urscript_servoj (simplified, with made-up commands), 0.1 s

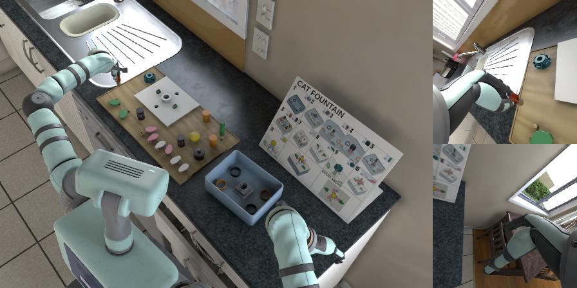R joints 153 105 -105 129 -145 144 -144, 365 -361 285, 0 0 -100, 64 -77 0, 81, tips 13 -10 103, 18 89 104, 3 90 105. L joints 84 101 -87 76 98 -62 66, 507 655 94, 0 0 -100, -68 -73 0, 1, tips 13 -30 104, 21 -46 106, 5 -41 104. Torso joints 212. Base. Camera -83 -455 1269, 43 41 -80, 69 -72 0
right: servoj([2.6778, 1.8342, -1.8306, 2.2516, -2.5349, 2.5047, -2.5049])
right: rq_move(0)
right: set_thumb([0.013, -0.010, 0.103])
right: set_index([0.018, 0.089, 0.104])
right: set_middle([0.003, 0.090, 0.105])
left: servoj([1.4707, 1.7681, -1.5193, 1.3196, 1.7075, -1.0845, 1.1515])
left: rq_move(251)
left: set_thumb([0.013, -0.030, 0.104])
left: set_index([0.021, -0.046, 0.106])
left: set_middle([0.005, -0.041, 0.104])
set_torso([0.212])
set_base([0.000, 0.000, 0.0000])

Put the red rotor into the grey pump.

left: servoj([1.5061, 1.8101, -1.4828, 1.4608, 1.6954, -1.1529, 1.2024])
left: rq_move(255)
left: set_thumb([0.015, -0.036, 0.103])
left: set_index([0.020, -0.042, 0.105])
left: set_middle([0.005, -0.039, 0.103])
set_base([0.000, 0.000, 0.0001])
